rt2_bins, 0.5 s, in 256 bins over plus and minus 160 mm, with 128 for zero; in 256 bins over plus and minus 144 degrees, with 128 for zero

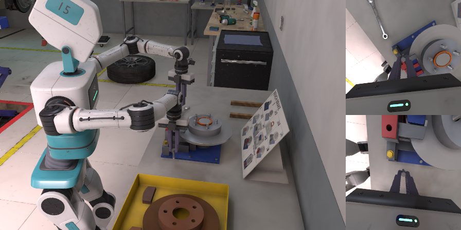R 480 -23 80, 0 0 -100, 97 -26 0, 16. L 532 252 183, 1 0 -100, 81 -59 1, 16. Base. Camera 409 -1257 909, 5 88 -47, 100 -5 0

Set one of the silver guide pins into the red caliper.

0 128 128 128 128 128 128 255 103 110 130 128 128 122 255 128 128 128
